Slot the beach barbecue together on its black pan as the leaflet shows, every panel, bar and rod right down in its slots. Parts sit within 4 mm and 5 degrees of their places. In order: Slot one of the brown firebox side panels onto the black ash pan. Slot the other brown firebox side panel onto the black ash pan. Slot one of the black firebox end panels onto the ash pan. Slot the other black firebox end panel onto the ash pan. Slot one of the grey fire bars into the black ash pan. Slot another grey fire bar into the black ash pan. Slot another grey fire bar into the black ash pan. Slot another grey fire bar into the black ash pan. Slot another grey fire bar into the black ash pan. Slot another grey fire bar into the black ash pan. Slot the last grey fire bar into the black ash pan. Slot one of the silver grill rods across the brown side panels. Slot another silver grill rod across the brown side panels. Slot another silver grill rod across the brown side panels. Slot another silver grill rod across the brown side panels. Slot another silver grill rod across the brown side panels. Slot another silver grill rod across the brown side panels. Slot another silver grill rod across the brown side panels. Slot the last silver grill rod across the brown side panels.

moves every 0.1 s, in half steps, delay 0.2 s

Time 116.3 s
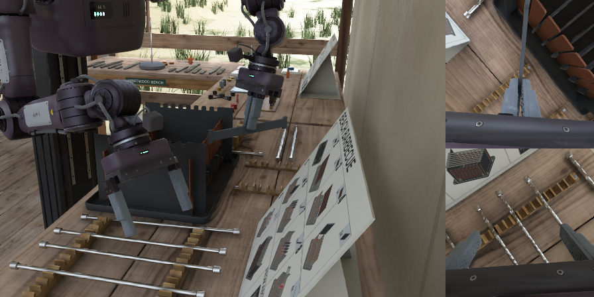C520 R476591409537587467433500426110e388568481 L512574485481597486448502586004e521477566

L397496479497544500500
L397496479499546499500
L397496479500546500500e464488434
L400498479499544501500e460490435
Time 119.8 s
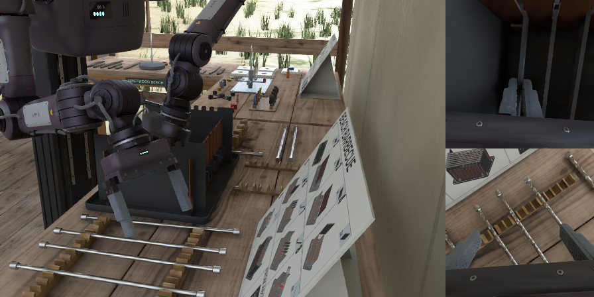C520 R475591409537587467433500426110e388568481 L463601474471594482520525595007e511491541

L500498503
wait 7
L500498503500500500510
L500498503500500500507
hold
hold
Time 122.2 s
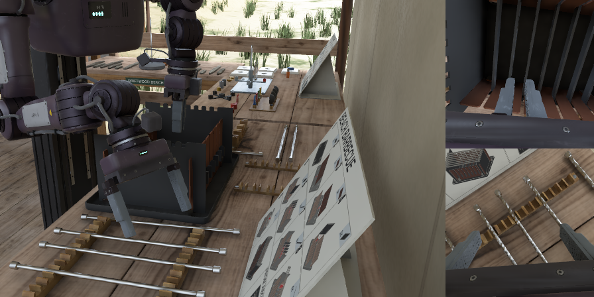C520 R475592409537587467433500426110e388568481 L477576489493600494512507599014e512469551

L560482585503476497500
L560482585504474499500
L561482586504474499500e503490593
L561482586504474499500
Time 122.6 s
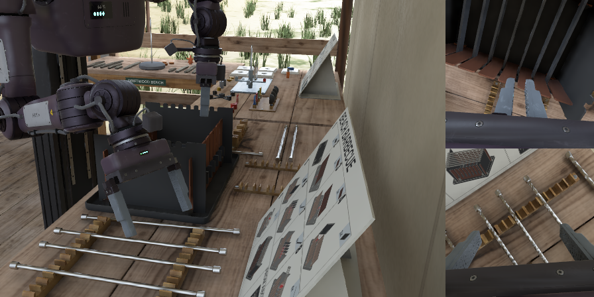C520 R475592409537587467433500426110e388568481 L491572508496600495493505600014e518466572

L560484585504474499500
L561486583504474499500e495528599
L561486583503476497500e488534595
L560490582504476496500
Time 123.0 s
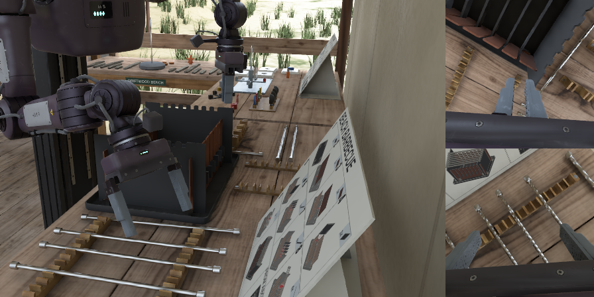C520 R476591409537587467433500426110e388568481 L504568527498600497473503596014e518465595

L553494575506478497500
L540502556504482499500
L524506535503488500500
L511504517
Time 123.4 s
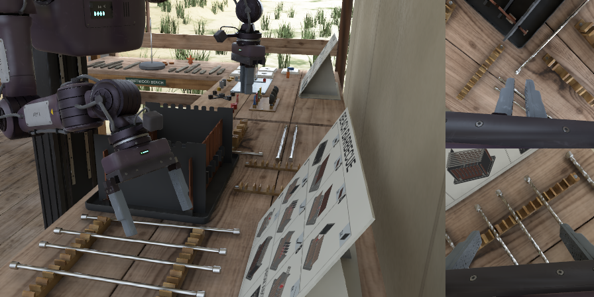C520 R476591409537587467433500426110e388568481 L517566545500600499456501590014e514472615

L503500503
hold
hold
hold
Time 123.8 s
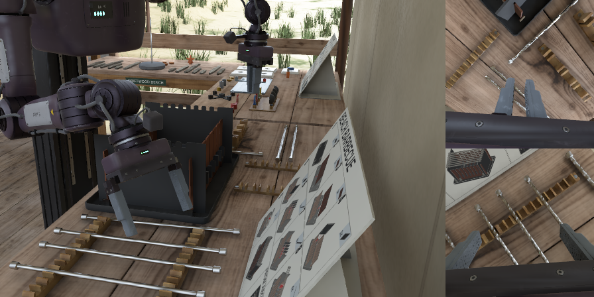C520 R476591409537587467433500426110e388568481 L521567550499600500451500587014e513474619

hold
L496498499
hold
hold
hold
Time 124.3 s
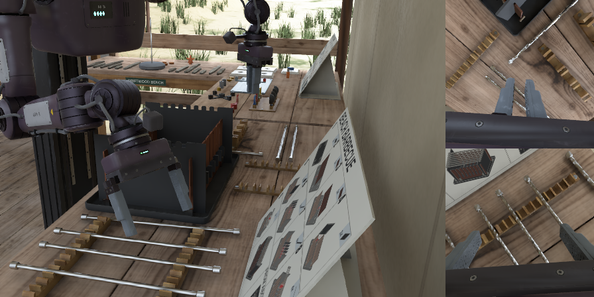C520 R476591409537587467433500426110e388568481 L521567549500600500451500587014e513474618

hold
Re497498477
Re493494462
Re494492460 L497498497
Re494490460
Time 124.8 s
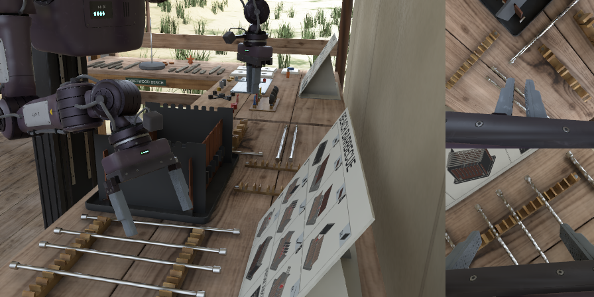C520 R476591409537587467433500426110e387568480 L521567549499600500451500587014e513474618

Re493488456
Re491486449
Re487482445
Re486476441
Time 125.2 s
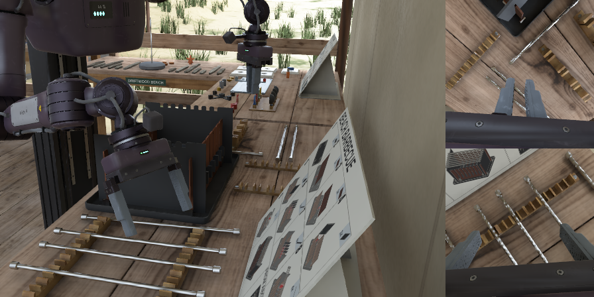C520 R476591409537587466433500426110e385566471 L521567549500600500451500587014e513474618

Re481470436
Re480464432
R499498501e479458431
Re481452431
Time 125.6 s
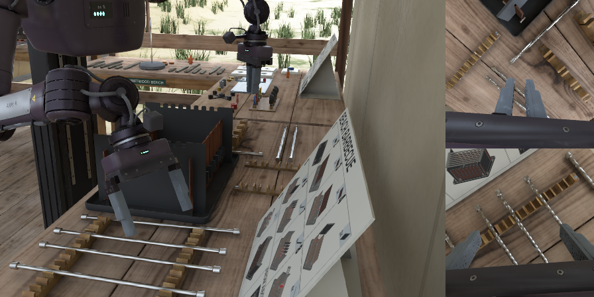C520 R476591409537587466433500426110e380561458 L521567549500600500451500587014e513474618

Re481446434
Re484442436
Re488440441
Re494440446
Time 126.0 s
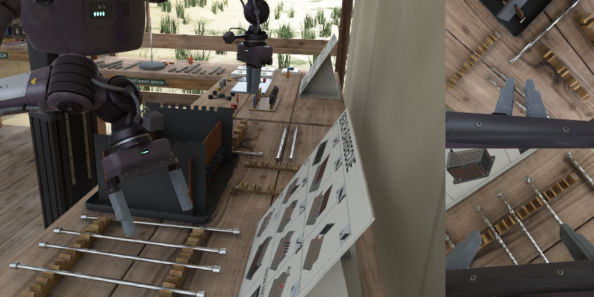C520 R476592409537587466433500426110e375550443 L521567549500600500451500587014e513474618

Re497440452
Re503440458
Re506442463
Re508446469
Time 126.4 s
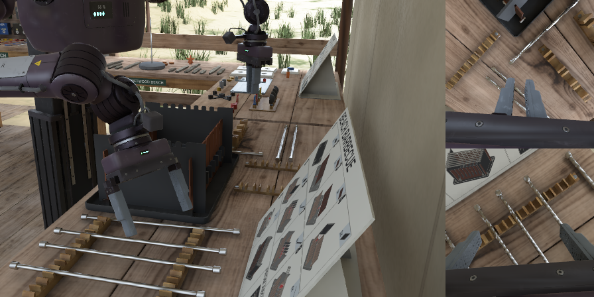C520 R476592409537587467433500426110e373537431 L521567549500600500451500587014e513474618

R499498501e510448473
Re510452476
Re510466484
hold
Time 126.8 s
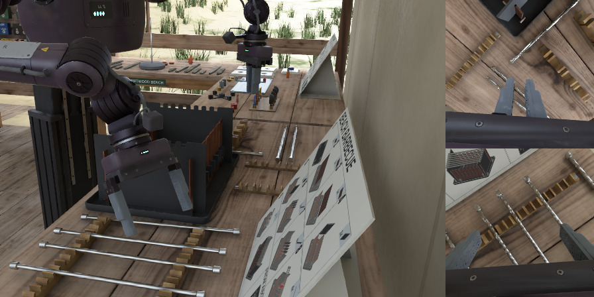C520 R476591409537587467433500426110e374524423 L521567549500600500451500587014e513474618

R497500503
hold
hold
R489492483501494501460
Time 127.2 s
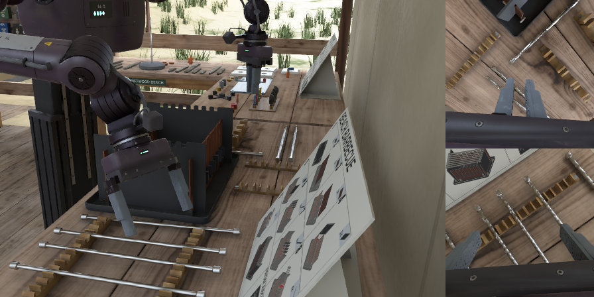C520 R475592409537587467433500426110e375519421 L521567549500600500451500587014e513474618

R476488465504486504460
R462486445506480508460
R450486431509476511500
R446486424510472513500
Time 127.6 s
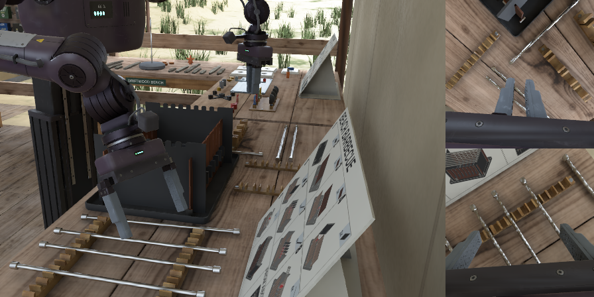C520 R473590405537588470437500422110e372517421 L521567549499600500451500587014e513474618

R446486421507472513460
R446486421506472514460
R446486421506472514460
R447486425504472513463
